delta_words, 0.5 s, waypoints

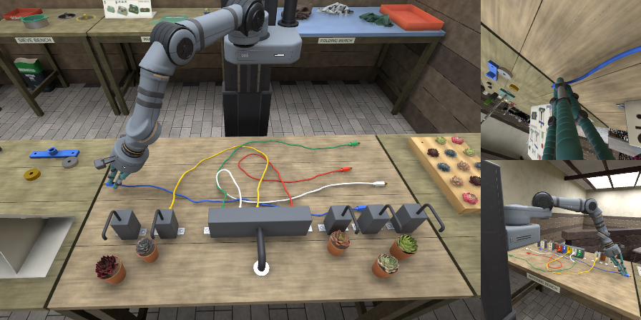R -435 671 534, -57 82 2, 82 57 -3, 13. Base. Camera 719, 0 72 69, 100 0 0

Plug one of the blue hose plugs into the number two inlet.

R right 14 up 62 near 7 ccw 26 close 13 B500500500
